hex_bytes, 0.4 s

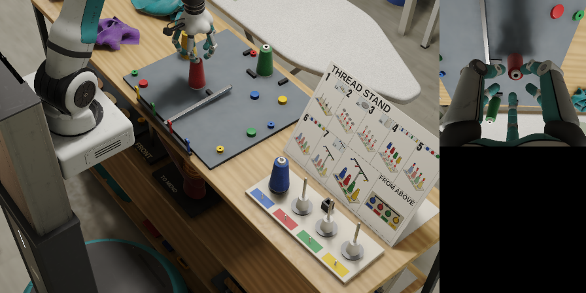R -75 1263 1539, 0 100 -1, 25 1 97, 53, tips 0 -35 146, 34 -10 146, 20 28 147, -21 28 147, -33 -11 147. Base. Camera 2259, 0 74 67, 100 0 0

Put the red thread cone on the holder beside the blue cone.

83883C891800800800A91800800800800800800800800800800800800800800800800800800
